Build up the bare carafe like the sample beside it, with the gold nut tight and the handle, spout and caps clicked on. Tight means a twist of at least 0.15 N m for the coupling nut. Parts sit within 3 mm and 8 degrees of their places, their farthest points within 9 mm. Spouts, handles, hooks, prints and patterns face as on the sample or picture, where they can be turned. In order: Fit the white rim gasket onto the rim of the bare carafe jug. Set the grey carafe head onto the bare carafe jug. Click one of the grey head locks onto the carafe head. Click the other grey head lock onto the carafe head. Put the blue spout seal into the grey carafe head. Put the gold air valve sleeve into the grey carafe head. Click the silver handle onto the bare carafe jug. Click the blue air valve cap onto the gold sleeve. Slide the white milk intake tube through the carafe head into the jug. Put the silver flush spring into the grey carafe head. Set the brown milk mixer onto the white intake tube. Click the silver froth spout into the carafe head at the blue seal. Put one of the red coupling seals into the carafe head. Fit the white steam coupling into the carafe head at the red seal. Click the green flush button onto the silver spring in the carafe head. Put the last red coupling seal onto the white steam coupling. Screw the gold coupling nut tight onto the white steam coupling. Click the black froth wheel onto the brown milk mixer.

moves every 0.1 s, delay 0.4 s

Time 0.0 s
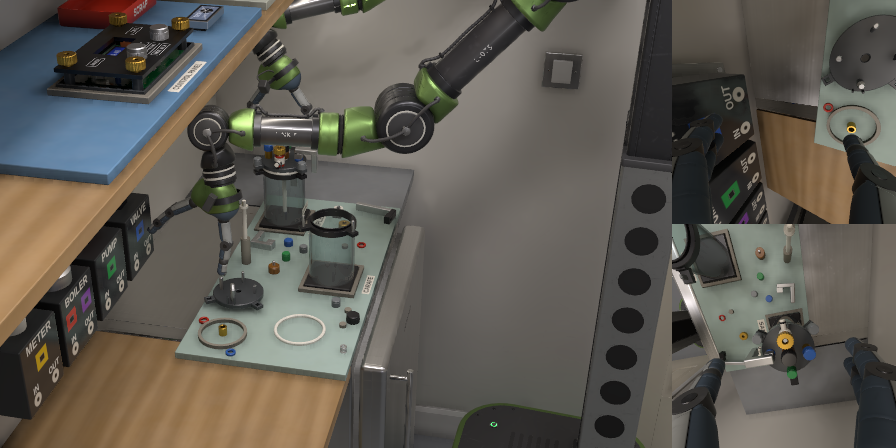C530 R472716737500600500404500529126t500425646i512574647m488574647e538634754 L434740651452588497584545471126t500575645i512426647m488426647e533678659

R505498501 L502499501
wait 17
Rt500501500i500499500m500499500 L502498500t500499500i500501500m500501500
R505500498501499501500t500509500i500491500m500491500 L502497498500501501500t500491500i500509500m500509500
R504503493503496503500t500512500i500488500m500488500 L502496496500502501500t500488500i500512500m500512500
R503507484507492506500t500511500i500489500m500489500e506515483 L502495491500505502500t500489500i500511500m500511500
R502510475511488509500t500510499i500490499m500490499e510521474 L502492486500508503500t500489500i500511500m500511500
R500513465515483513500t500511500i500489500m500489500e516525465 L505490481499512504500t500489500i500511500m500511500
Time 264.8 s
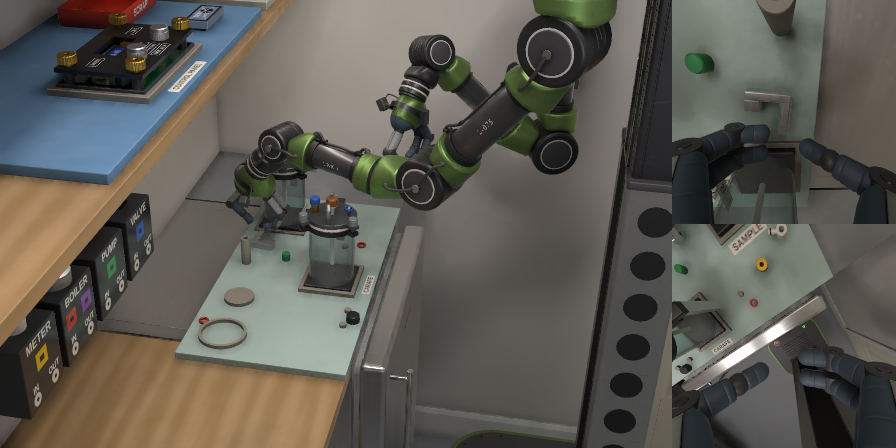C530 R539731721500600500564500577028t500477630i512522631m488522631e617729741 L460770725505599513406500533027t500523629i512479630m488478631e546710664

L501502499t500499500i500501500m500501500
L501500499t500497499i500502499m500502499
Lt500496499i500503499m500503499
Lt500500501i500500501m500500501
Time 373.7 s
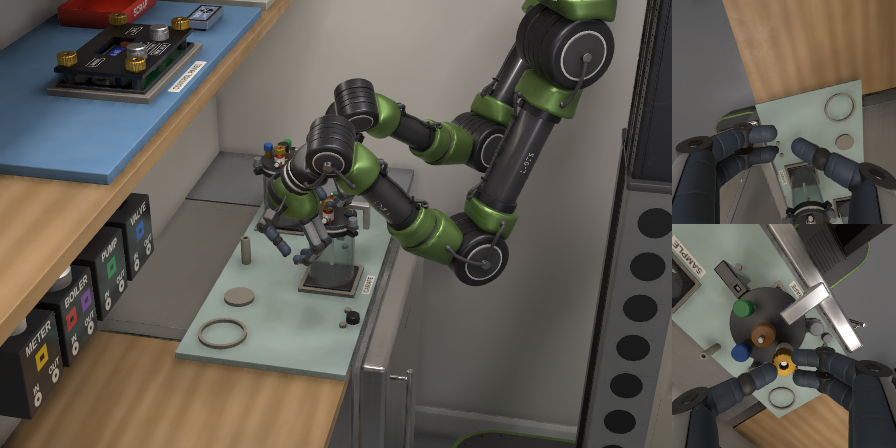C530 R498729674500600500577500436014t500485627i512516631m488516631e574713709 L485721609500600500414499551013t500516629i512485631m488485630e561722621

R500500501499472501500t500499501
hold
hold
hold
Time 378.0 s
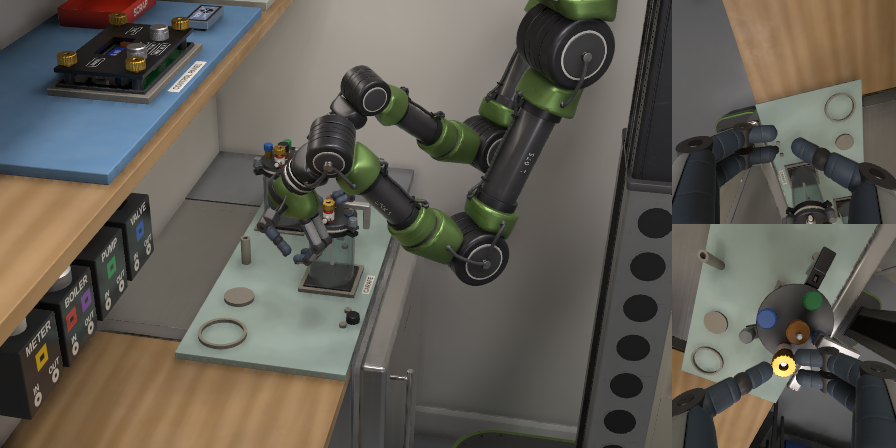C530 R498730674500600500595500531020t500481630i512518631m488518631e579718718 L485721609500600500414499551013t500516629i512485631m488485630e561722621

R501502500500503499500t500512493i500493496m500493495
R501502500500522499500i500492496m500492495
R502502500500544499500t500509496
R502502500501561500500i500491495m500491495
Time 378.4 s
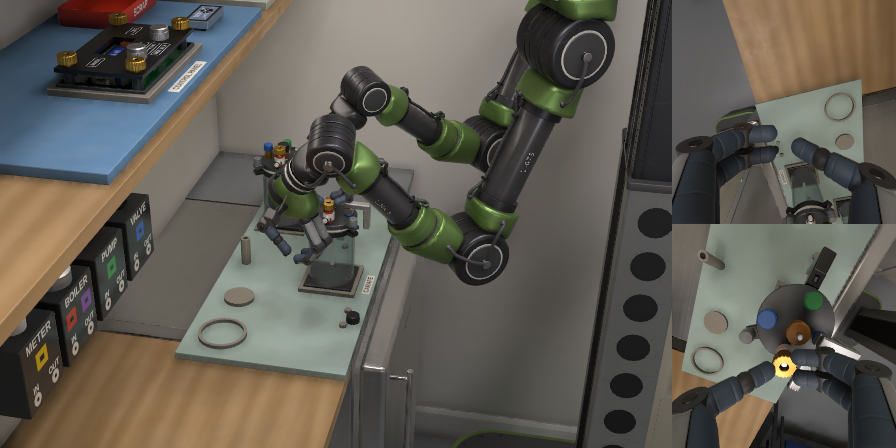C530 R498730674500600500595501531015t500483630i512515631m488515631e579718718 L485721609500600500414499551013t500516629i512485631m488485630e561722621

R502501500501569500500
R502501500501572500500
R501501500500569501500
R501501500501551501500
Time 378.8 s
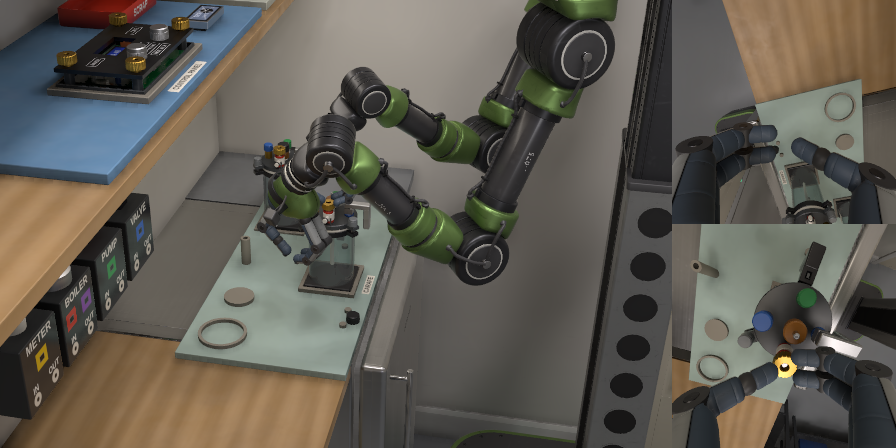C530 R498730674500600500598500521012t500486628i512515631m488515631e579718717 L485721609500600500414499551013t500516629i512485631m488485630e561722621

R501501500501529501500
hold
hold
hold
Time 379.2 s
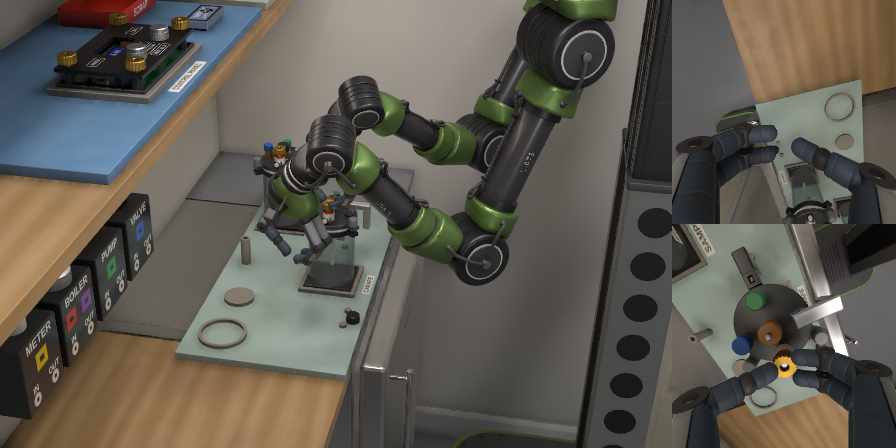C530 R498730674501600499581499441012t500486628i512515631m488515631e574713710 L485721609500600500414499551013t500516629i512485631m488485630e561722621

hold
R501499501t500504498i500495497m500495497
R501497501500497500500t500500499i500499500m500499500
R501496500500478499500t500498500i500502500m500502500
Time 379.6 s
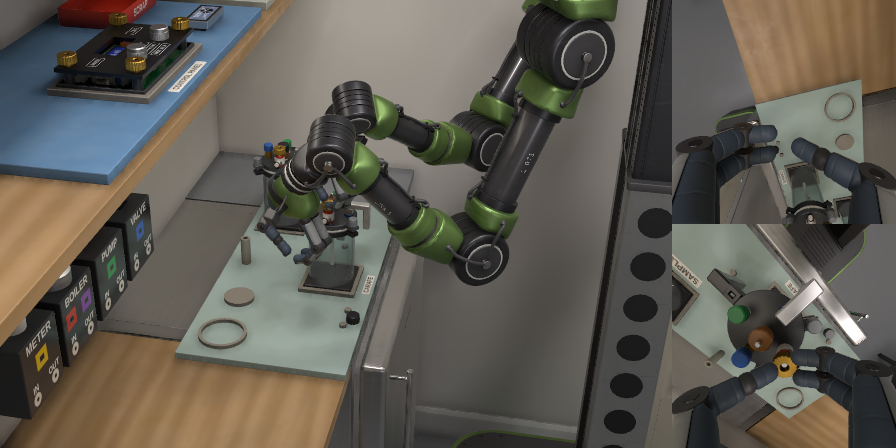C530 R498730674500600500564500423012t500486628i512515631m488515631e572711708 L485721609500600500414499551013t500516629i512485631m488485630e561722621

R502496500499457500500t500497500i500503500m500503500
R502497501499439500500
R502499502499432500500t500497501
R501500502500429501500i500501500
R500501502500432501500
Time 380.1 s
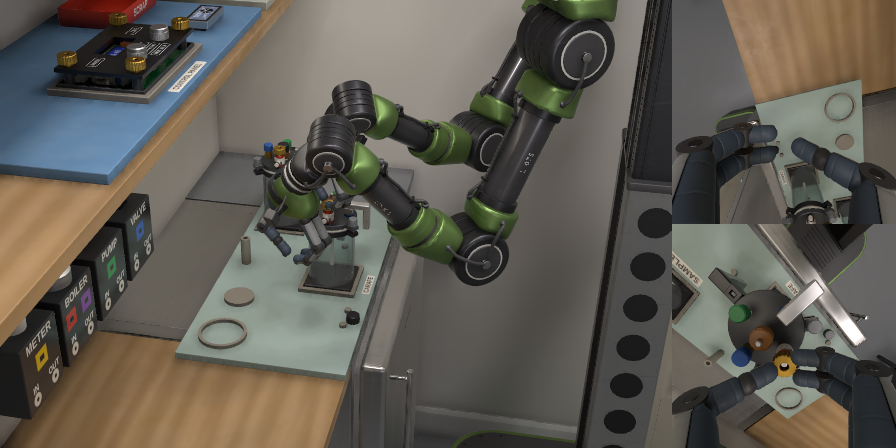C530 R498730674500600500568500427013t500485627i512515631m488515631e572712708 L485721609500600500414499551013t500516629i512485631m488485630e561722621

R500501501499451502500t500498501
R500501501499473501500
Rt500499501
R502500500500497500500
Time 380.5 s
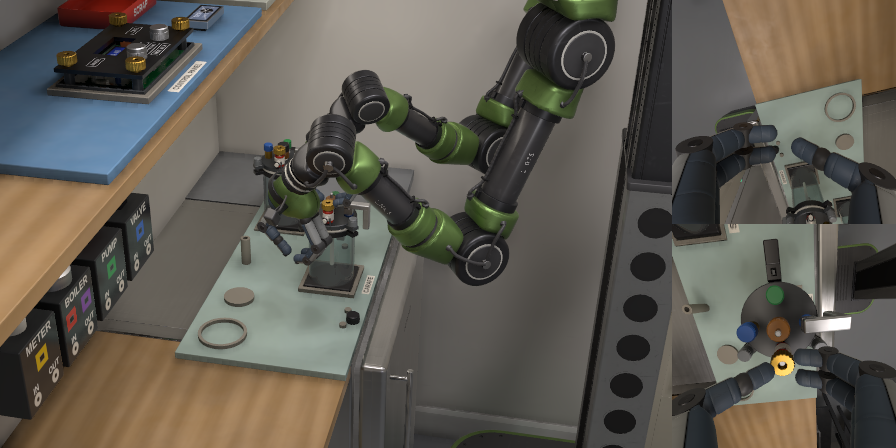C530 R499729674501600500599499488019t500482628i512518631m488518631e577716714 L485720609500600500414499551013t500516629i512485631m488485630e561722621

hold
R502499501
hold
R501500501t500505500i500495500m500494500
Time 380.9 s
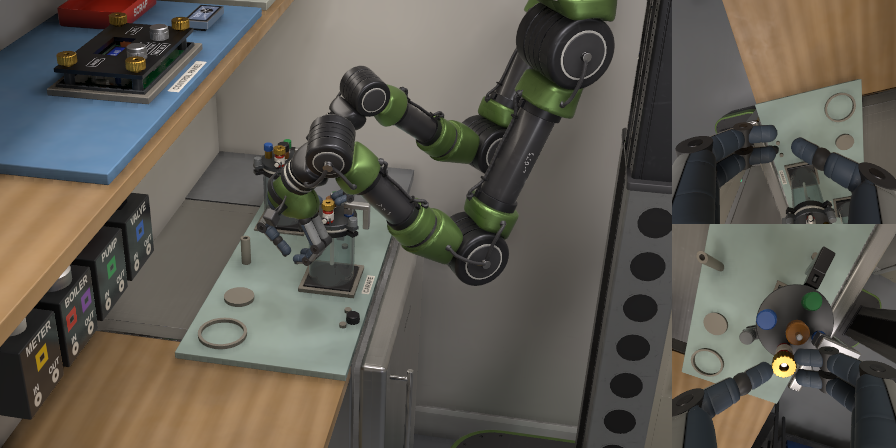C530 R498730674500600500595500531021t500481629i512518631m488518631e579718718 L485721609500600500414499551013t500516629i512485631m488485630e561722621

R501502501
Rt500505500i500495500
Rt500499500i500495500m500499499
Rt500503499i500498499m500497498
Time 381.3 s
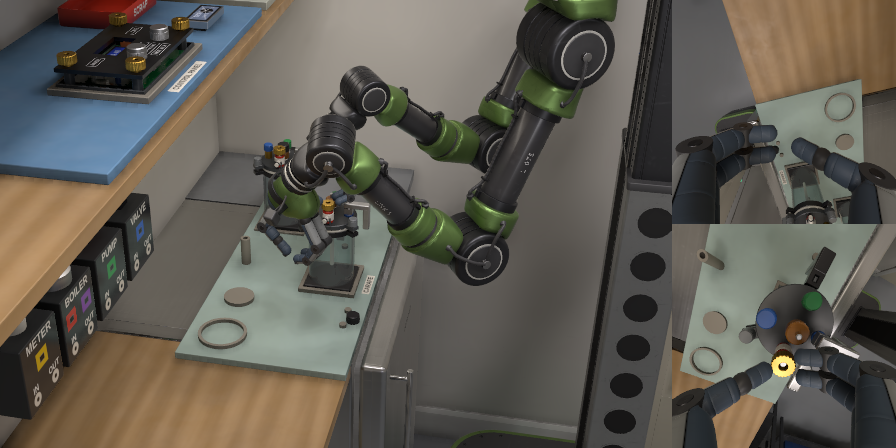C530 R498730674500600500595500532021t500481629i512518631m488518631e579718718 L485721609500600500414499551013t500516629i512485631m488485630e561722621

Rt500507496i500495497m500494496
R501502501500512500500t500511493i500493495m500491495
R502502501500533500500t500512493i500492495m500490495
R502502501500553500500t500508496
R502501501500566500500t500509496
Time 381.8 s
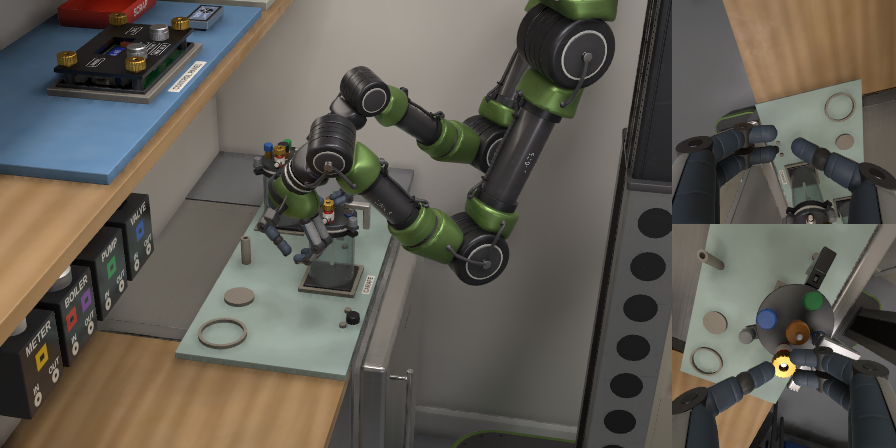C530 R498730674500600500595500531014t500483630i512514631m488515631e579718718 L485721609500600500414499551013t500516629i512485631m488485630e561722621

R502501500500571500500i500491495
R501501500501573500500
R501501500501561501500
R501501501501540501500
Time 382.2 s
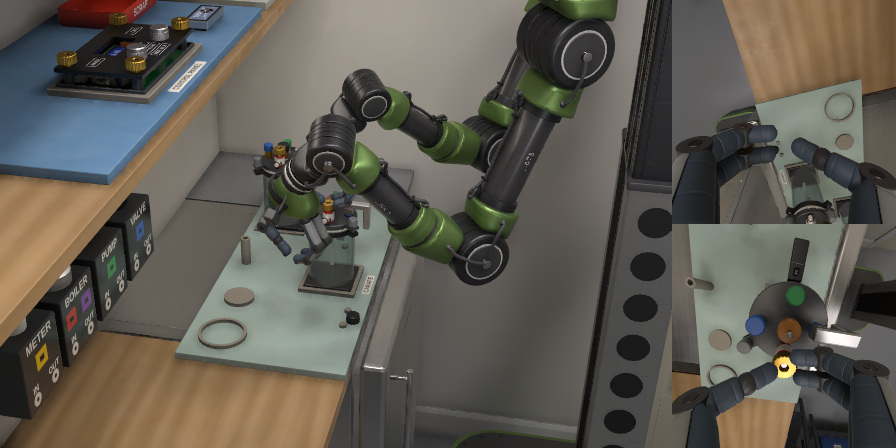C530 R498730674500600500600500496012t500486628i512514631m488516631e578717716 L485721609500600500414499551013t500516629i512485631m488485630e561722621

hold
R501501501
hold
hold
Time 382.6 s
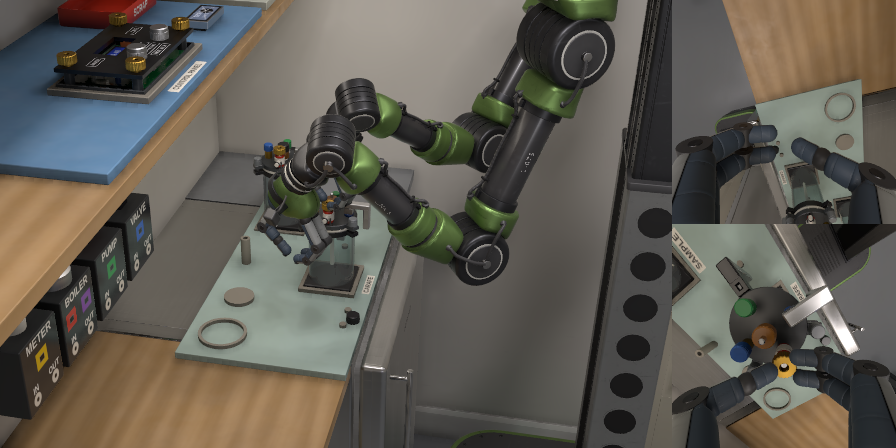C530 R498730674500600500571500430012t500486628i512514631m488516631e574713709 L485721609500600500414499551013t500516629i512485631m488485630e561722621

R501499501t500506498i500493496m500492496
R501497501500497500500t500502499i500498499m500497499
R501496501500478499500t500499500i500501500m500501500
R501496501500456500500t500498500i500502500m500502500
R502497501500439500500t500497500i500504500m500504500
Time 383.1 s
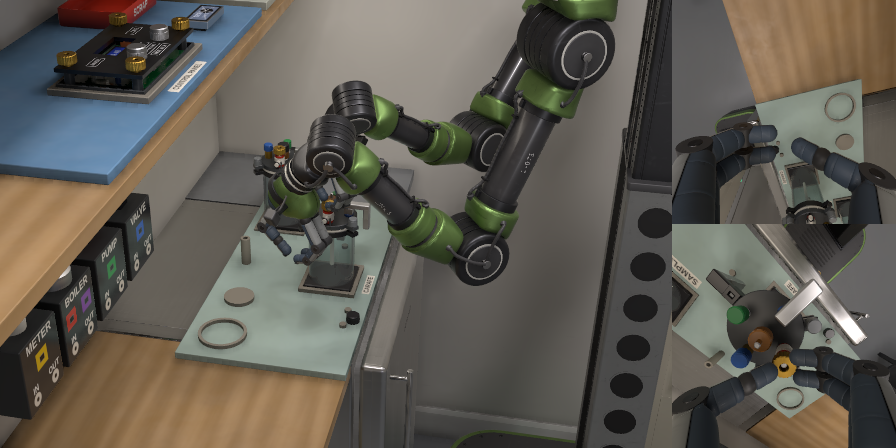C530 R498730674500600500564500423012t500486628i512514631m488516631e572711708 L485721609500600500414499551013t500516629i512485631m488485630e561722621

R502498501500432500500i500504500
R502500501499429501500t500498501
R500502501499432501500t500498501m500500499
R500502501499451501500
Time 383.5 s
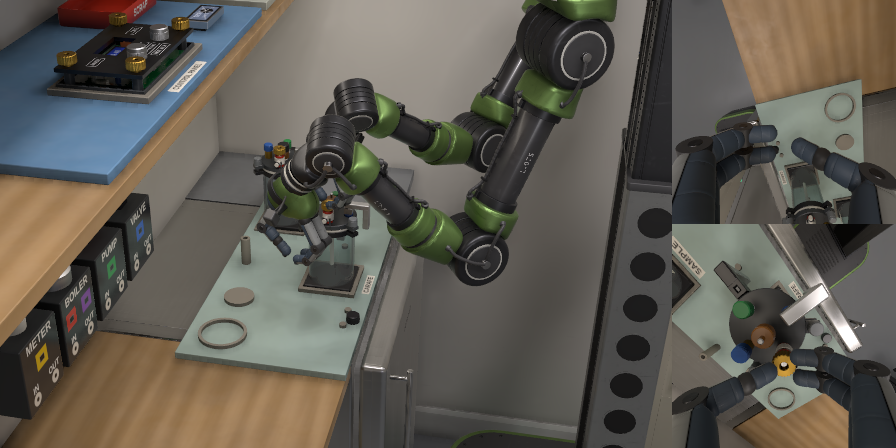C530 R498729674501600500577499436013t500485628i512515631m488516631e574713709 L485721609500600500414499551013t500516629i512485631m488485630e561722621

R500501501499473501500
Rt500499501
hold
R502499501500499500500
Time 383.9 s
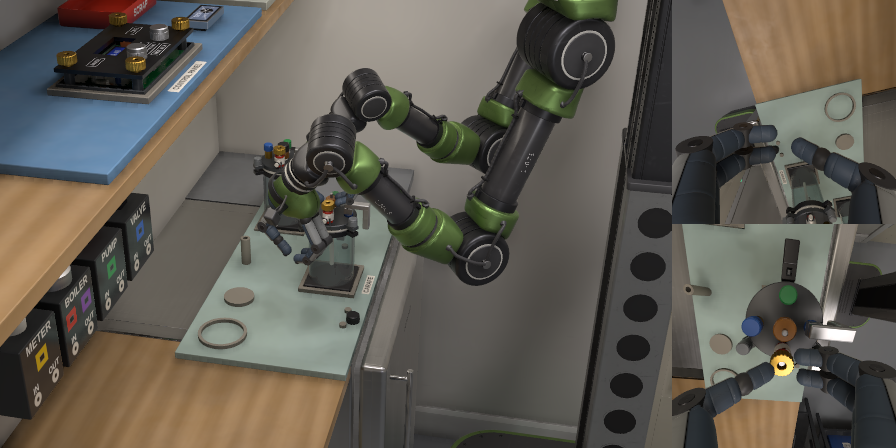C530 R499729674501600500600499508019t500482629i512518631m488519631e578717716 L485721609500600500414499551013t500516629i512485631m488485630e561722621

hold
hold
hold
R501501501t500505500i500494499m500495500
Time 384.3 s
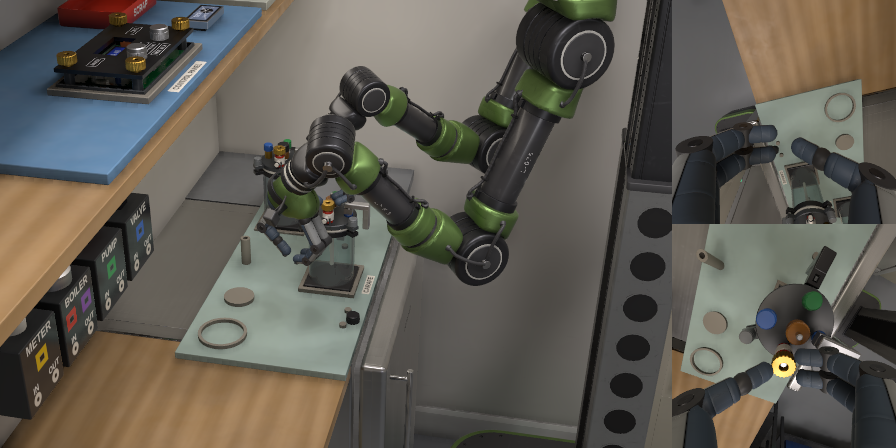C530 R498730674500600500595500531021t500481629i512518631m488518631e579718718 L485721609500600500414499551013t500516629i512485631m488485630e561722621

R501502501
Rt500501500m500495500
Rt500501500i500499500m500499500
Rt500505497i500497498m500497498
R501502500500504500500t500510495i500494497m500494497
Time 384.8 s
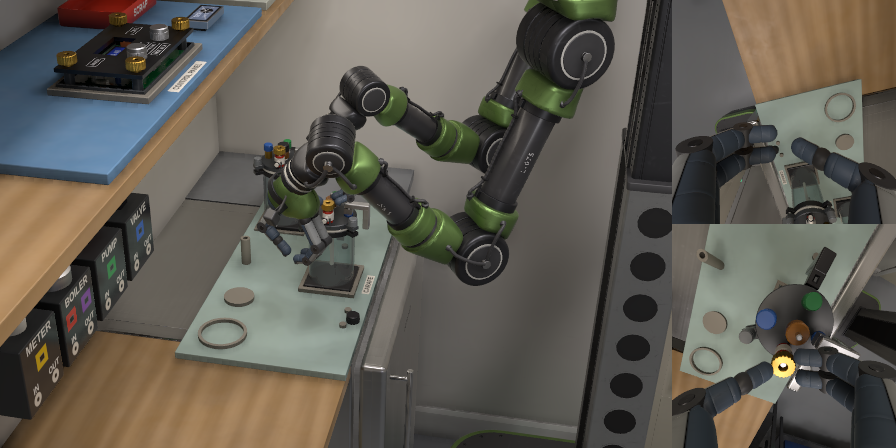C530 R498730674500600500595500532017t500482630i512516631m488517631e579718718 L485721609500600500414499551013t500516629i512485631m488485630e561722621

R501501500500522500500t500512493i500492496m500492496
R502501501500544500500t500510494m500491495
R502502501500561500500t500508496i500491495
R502501500500569500500
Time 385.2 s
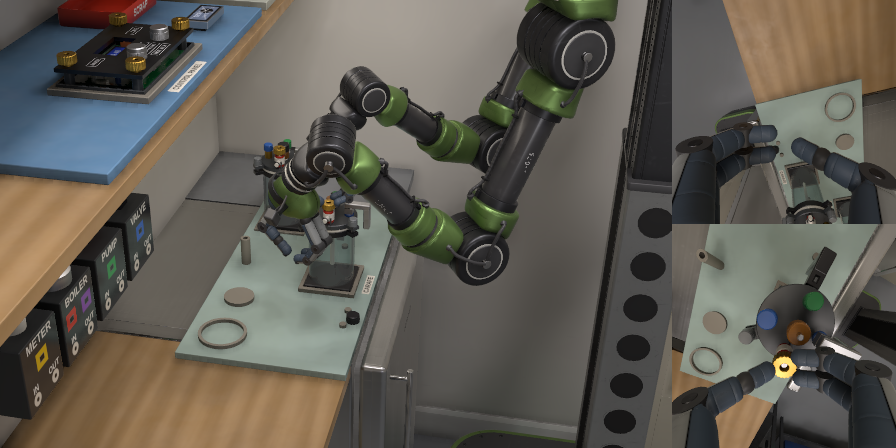C530 R498730674500600500595500532014t500484629i512515631m488515631e579718718 L485721609500600500414499551013t500516629i512485631m488485630e561722621

R502501500501572500500
R501501500501569501500
R501501500501551501500
R501501500501529501500
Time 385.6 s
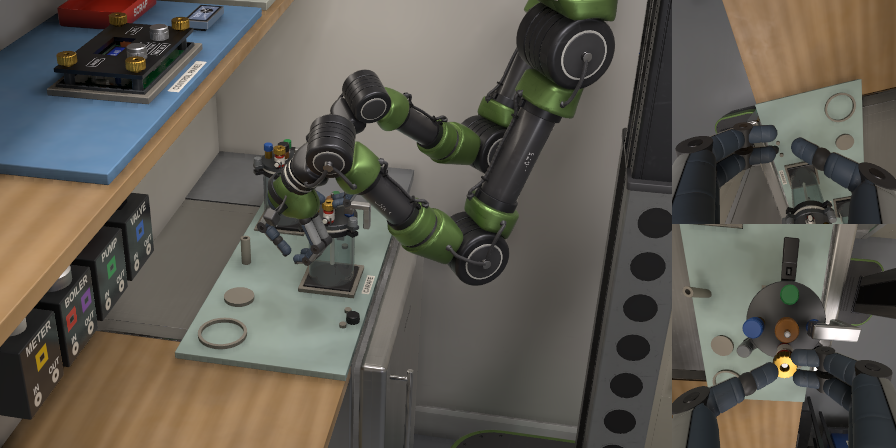C530 R498730674501600500599499486012t500486627i512515631m488515631e578717716 L485721609500600500414499551013t500516629i512485631m488485630e561722621

hold
hold
Rt500507497
hold
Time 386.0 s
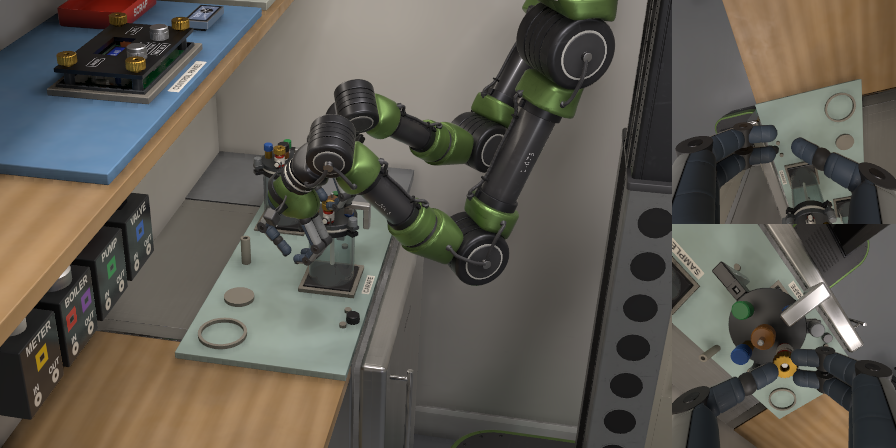C530 R498730674500600500571500430012t500486627i512515631m488515631e573712709 L485721609500600500414499551013t500516629i512485631m488485630e561722621

R501500500t500504499i500495498m500495498
R501498500t500500499i500499500m500499500
R501496500500489500500t500498500i500502500m500502500
R501496500500467500500t500497500i500503500m500503500
R502497501499447500500
R502498502499434500500t500498501
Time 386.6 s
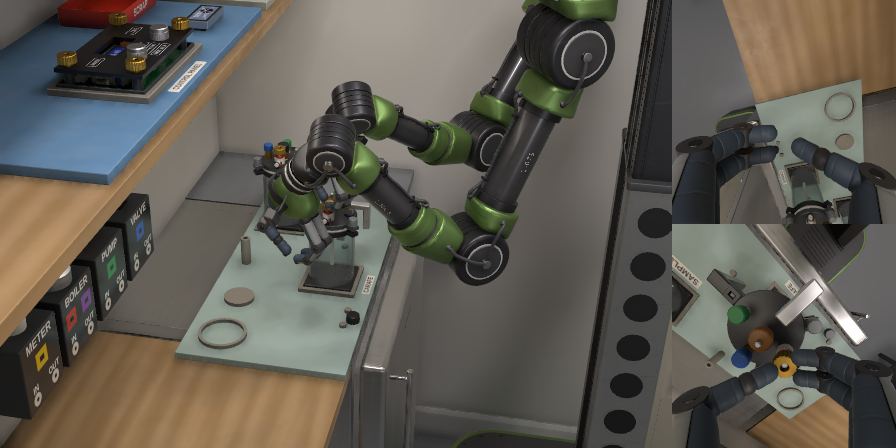C530 R498730674500600500564500423012t500486628i512515631m488515631e572711708 L485721609500600500414499551013t500516629i512485631m488485630e561722621

R502499502499430500500t500498501
R501500502500429501500
R500501501500441501500t500498501
R500501501499462502500
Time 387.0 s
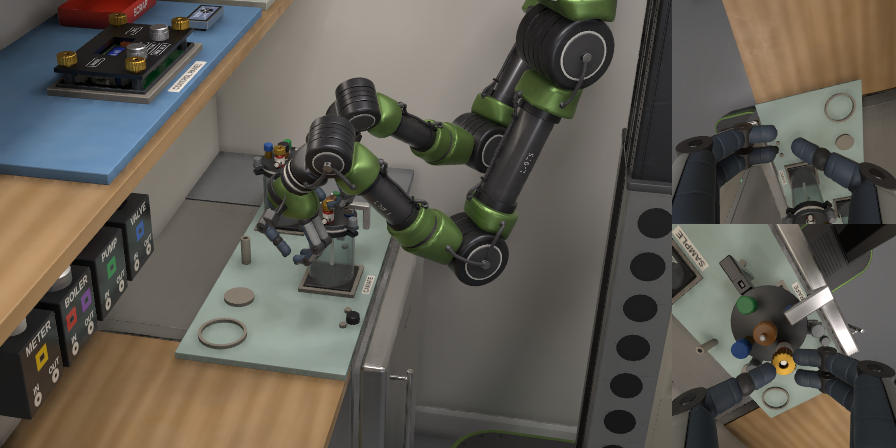C530 R498729674501600500582500443017t500484628i512517631m488517631e574713710 L485721609500600500414499551013t500516629i512485631m488485630e561722621

R500500500499482501500
hold
hold
hold
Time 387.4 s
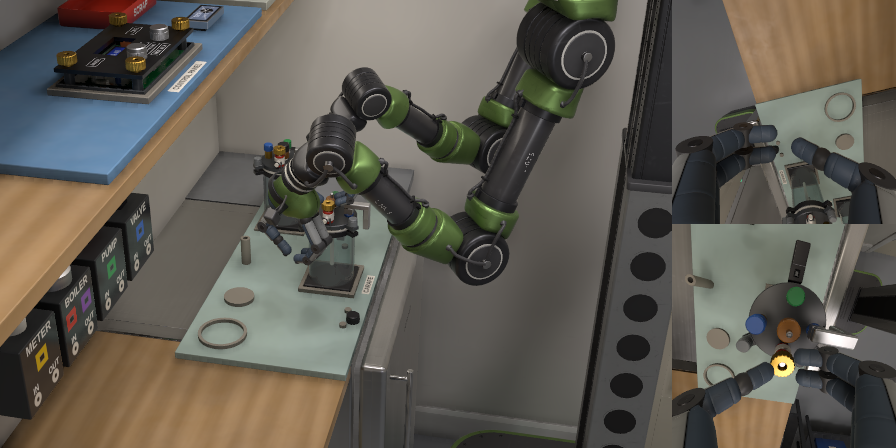C530 R499730674501600501599499516019t500482629i512518631m488518631e578718717 L485721609500600500414499551013t500516629i512485631m488485630e561722621

R502501501t500504501i500495500m500495500
R502502501
Rt500505500i500494499m500494499
Rt500499499i500494499m500499499
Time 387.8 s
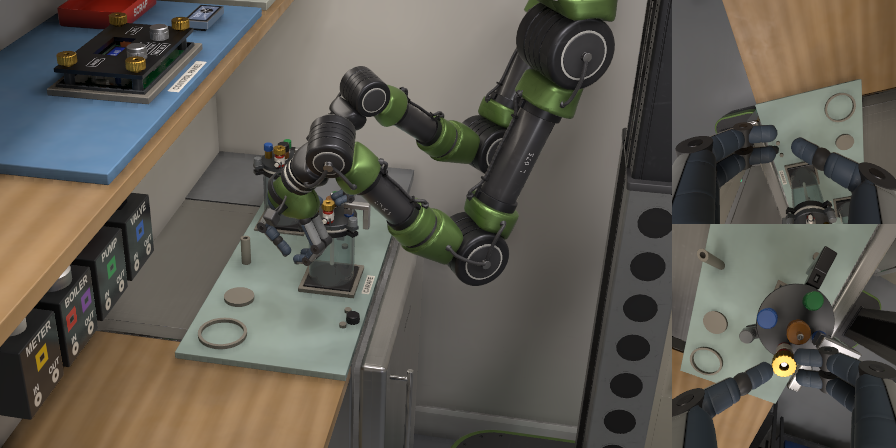C530 R498730674500600500595500532020t500481629i512518631m488518631e579718718 L485721609500600500414499551013t500516629i512485631m488485630e561722621

Rt500503498i500498498m500497498
R501502501500504500500t500507496i500495497m500494497
R501501501500522500500t500512494i500493496m500492496
R501501501500544500500t500512494i500492496m500491496
R502501501500561500500t500508496m500490495
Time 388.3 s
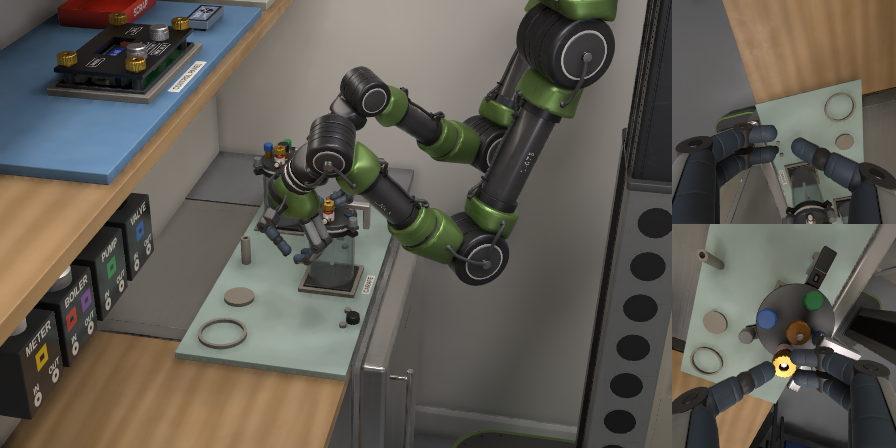C530 R498730674500600500595500531015t500483630i512514631m488515631e579718718 L485721609500600500414499551013t500516629i512485631m488485630e561722621

R502501500500569500500t500509496i500492495
R501501500501572500500
R501501500501569500500
R501501501501551501500
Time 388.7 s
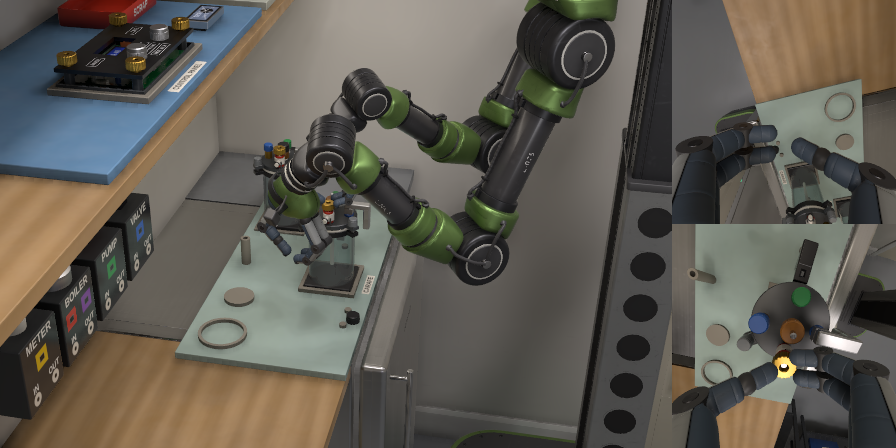C530 R498730674500600500600500505012t500486628i512514631m488516631e579718717 L485721609500600500414499551013t500516629i512485631m488485630e561722621

R501501501501529501500
hold
R501501501
hold
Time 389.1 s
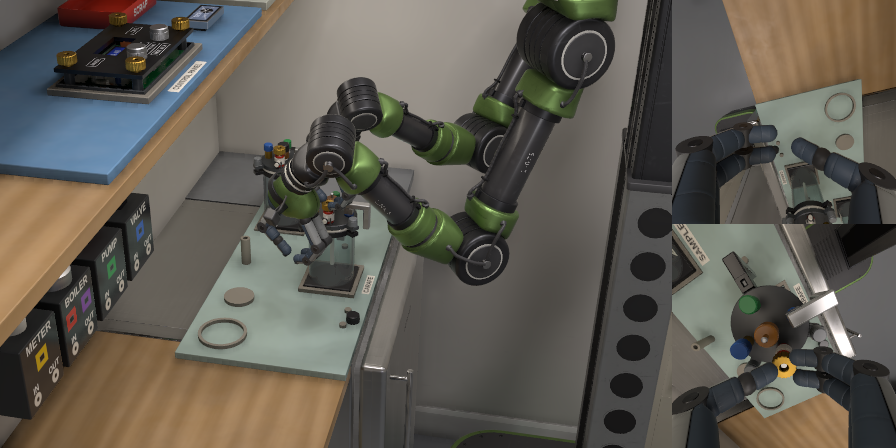C530 R498730674501600499575499434012t500486628i512514631m488516631e574713710 L485721609500600500414499551013t500516629i512485631m488485630e561722621

hold
R501499501t500504498i500495497m500494497
R501497501500497500500t500500499i500499500m500499500
R501496501500478500500t500498500i500502500m500502500
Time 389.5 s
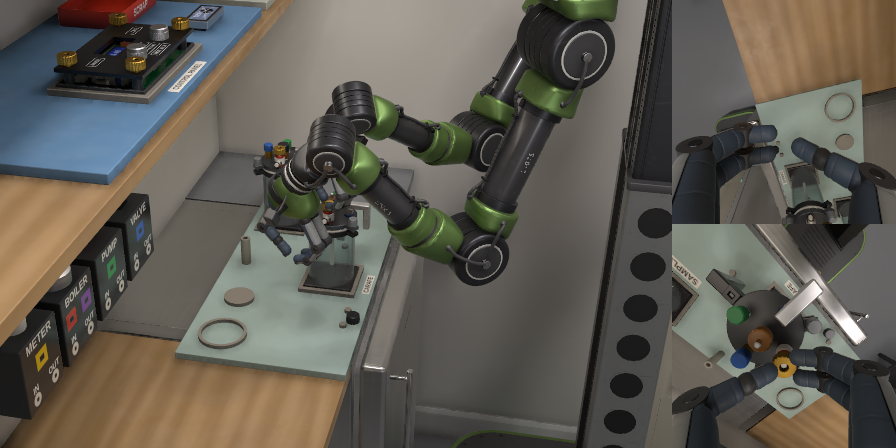C530 R498730674500600500564500423012t500486628i512514631m488516631e572711708 L485721609500600500414499551013t500516629i512485631m488485630e561722621

R501496501500456500500t500497500i500503500m500503500
R502497501500439500500i500503500m500504500
R502498501500432500500t500498501i500504500
R501500501499429500500t500498502
R500501501499432501500m500500499
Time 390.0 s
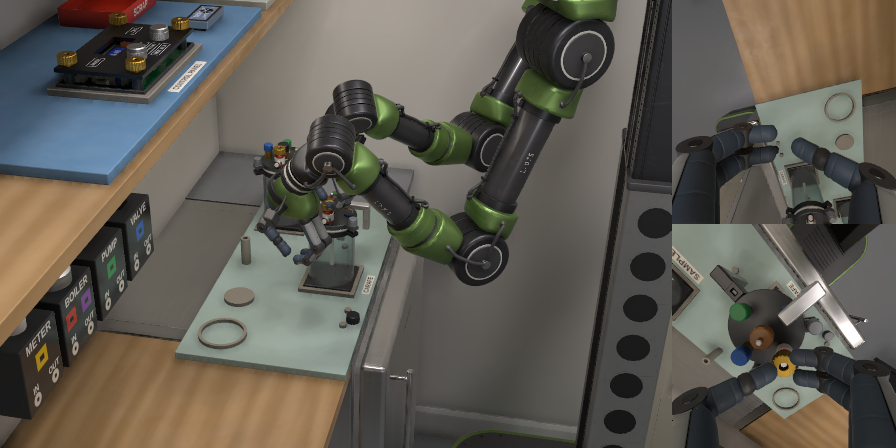C530 R498730674500600500572500431014t500485627i512514631m488516631e573712708 L485721609500600500414499551013t500516629i512485631m488485630e561722621

R500501501499451501500
R500501501499473501500t500499500
R501500501
hold
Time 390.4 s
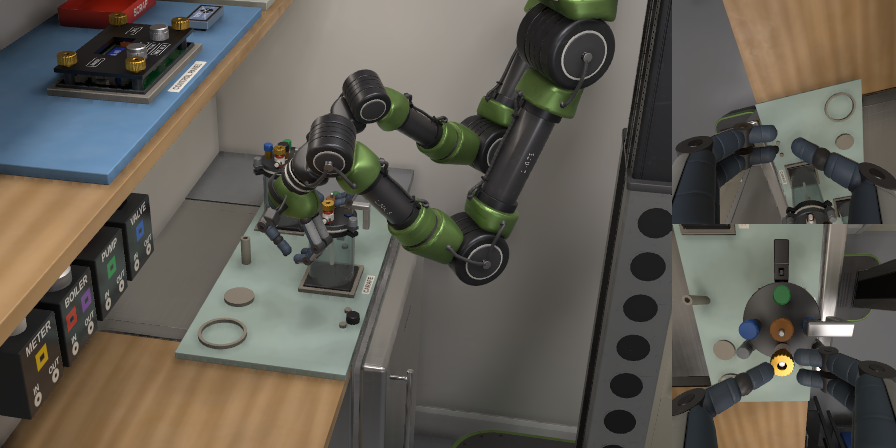C530 R499729674501600501600499498020t500482629i512518631m488519631e577716714 L485720609500600500414499551013t500516629i512485631m488485630e561722621

hold
hold
R501501501t500505500i500495499m500495500
R501502501
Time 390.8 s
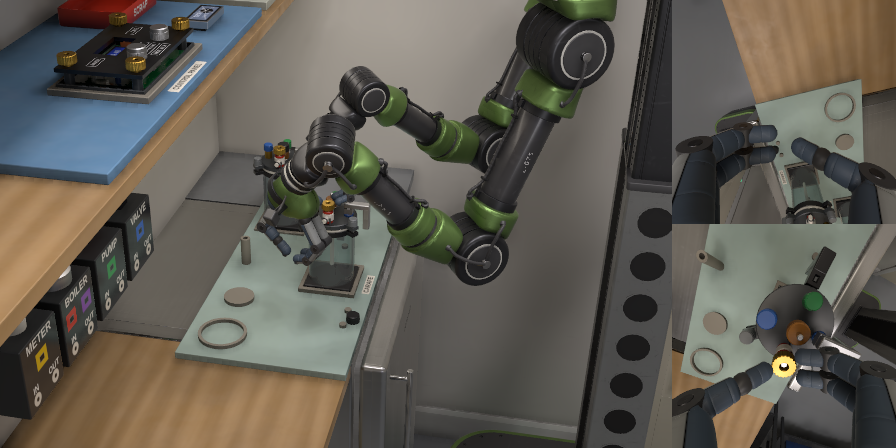C530 R498730674500600500595500531021t500481629i512519631m488519630e579718718 L485721609500600500414499551013t500516629i512485631m488485630e561722621

Ri500495500m500495500
R502501501t500498500i500499500m500498500
Rt500503498i500497498m500497498
R502501501500503500500t500508496i500494497m500494497
R501501501500522500500t500512494i500492496m500492496
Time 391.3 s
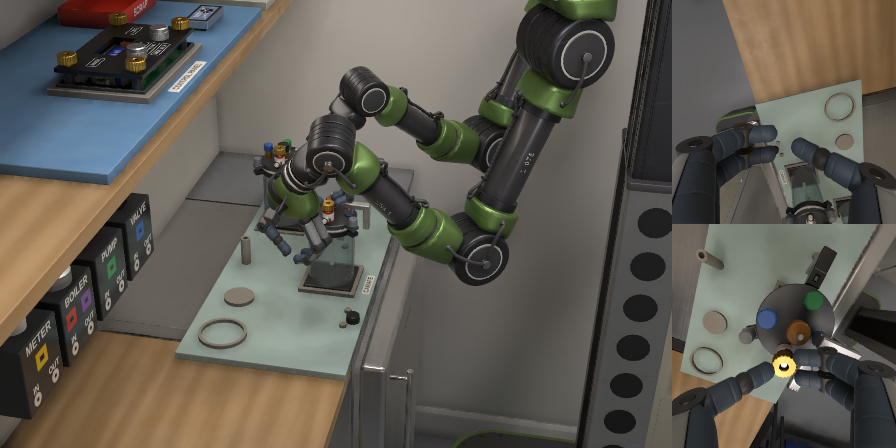C530 R498730674500600500595500531016t500483629i512516631m488516631e579718718 L485721609500600500414499551013t500516629i512485631m488485630e561722621

R501501501500543500500
R502501501501561500500t500508496i500491495
R502501501501569500500m500491495
R502501501501572500500
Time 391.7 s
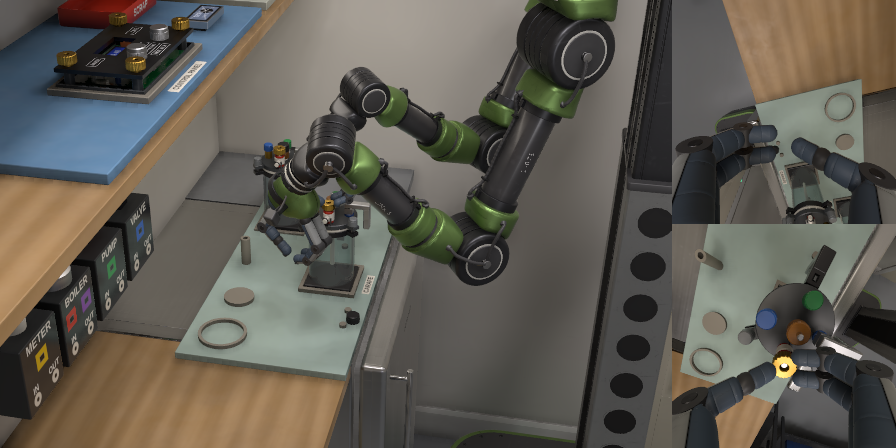C530 R498730674500600500596500529013t500485628i512516631m488515631e579718718 L485721609500600500414499551013t500516629i512485631m488485630e561722621

R501501500501569501500
R501501501501551501500
R501501500501529501500
hold
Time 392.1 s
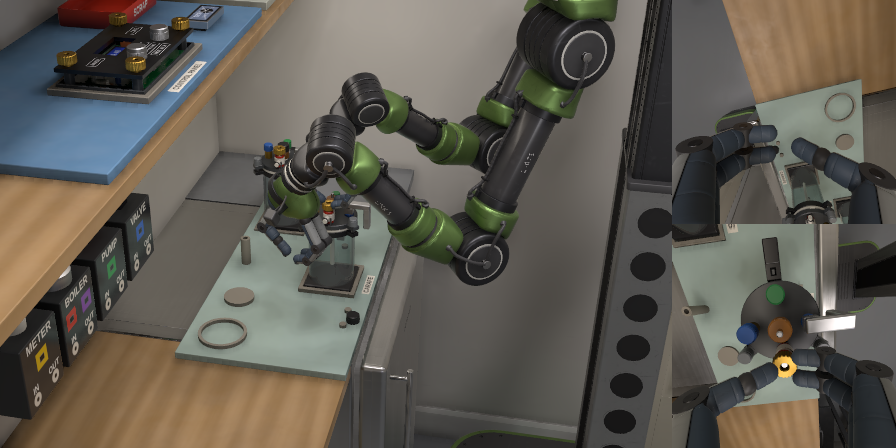C530 R498730674501600500594499467012t500486627i512516631m488515631e577716714 L485721609500600500414499551013t500516629i512485631m488485630e561722621

R501501501500504500500
hold
hold
R502499501t500504499i500495498m500495498
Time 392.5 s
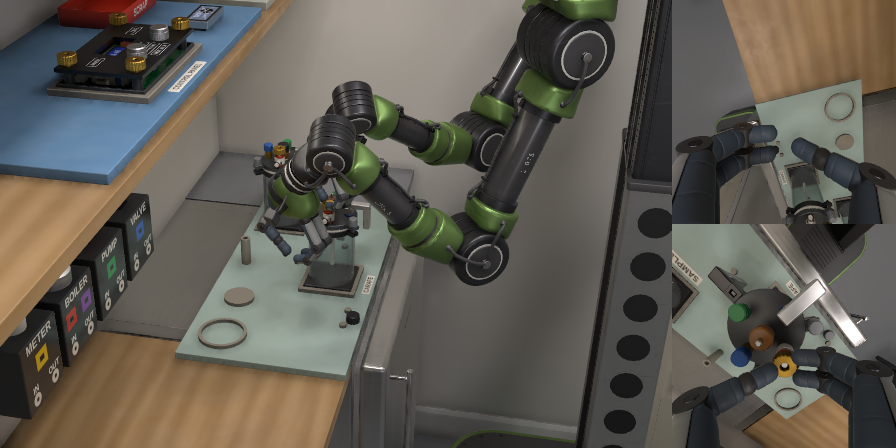C530 R498730674500600500565500424012t500486627i512516631m488515631e573712708 L485721609500600500414499551013t500516629i512485631m488485630e561722621

R502497500500497500500t500499500i500499500m500499500
R502496500500478500500t500498500i500502500m500502500
R501496500500456500500t500497500i500503500m500503500
R502497501500439500500
R501498502500432500500t500498501m500503500
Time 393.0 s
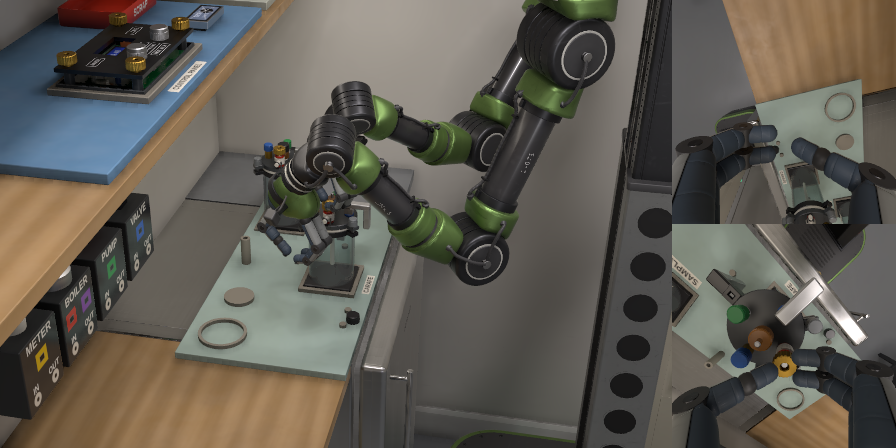C530 R498730674500600500564500423012t500486627i512516631m488515631e572711708 L485721609500600500414499551013t500516629i512485631m488485630e561722621

R501500502499429500500t500498502
R500501502499432501500m500501500
R500501501499451501500t500498501
R500500501499473502500
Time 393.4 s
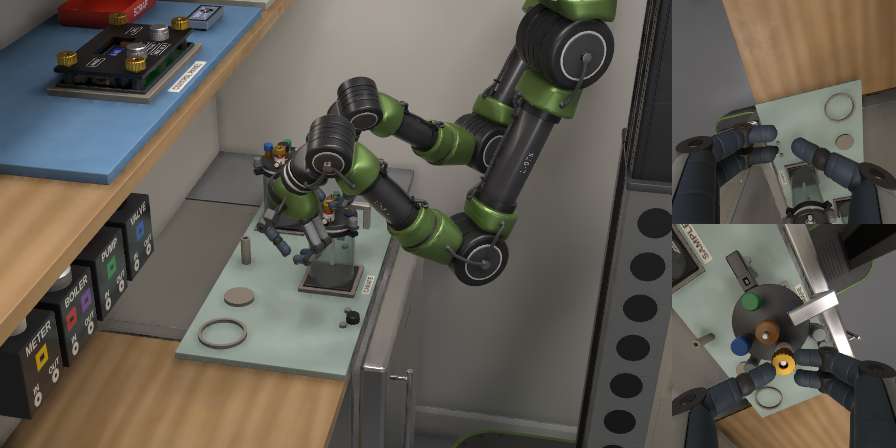C530 R498730674501600500587499451017t500483628i512518631m488517631e575714711 L485721609500600500414499551013t500516629i512485631m488485630e561722621

hold
hold
R502500500500499500500
hold
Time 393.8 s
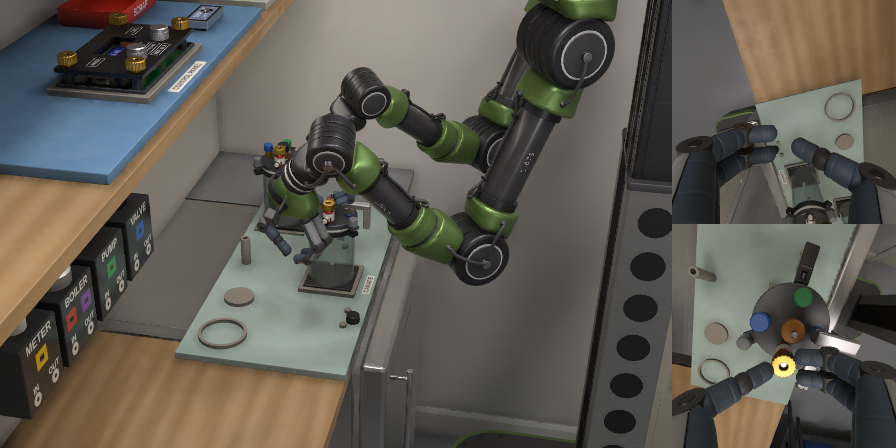C530 R498730674501600501597499523020t500481629i512519631m488519631e579718717 L485721609500600500414499551013t500516629i512485631m488485630e561722621

hold
hold
R502501501t500505500i500495500m500495500
R502502501
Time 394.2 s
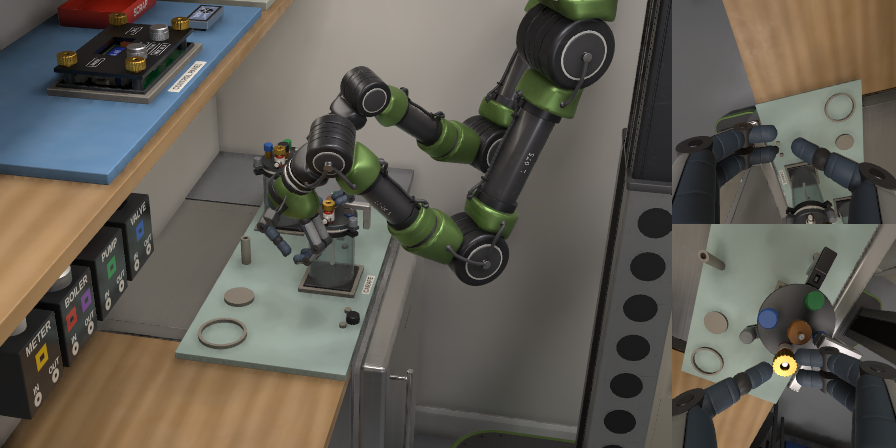C530 R498730674500600500595500531021t500480629i512519631m488519631e579718718 L485721609500600500414499551013t500516629i512485631m488485630e561722621

Rt500505500i500495500m500495500
Rt500499500i500494500m500499500
Rt500503498i500497498m500498498
R501501501500504500500t500507496i500495497m500495497
R501501501500522500500t500512493i500492495m500492496
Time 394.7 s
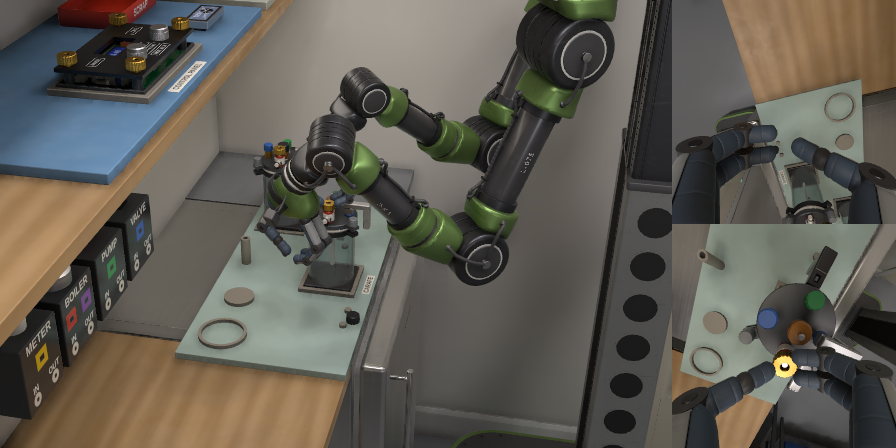C530 R498730674500600500595500532015t500483630i512515631m488516631e579718718 L485721609500600500414499551013t500516629i512485631m488485630e561722621

R501501501500544499500i500492495m500491496
R502501501500561500500t500508496
R502501501500569500500i500491495m500490495
R502501500500572501500
R501501500501569501500
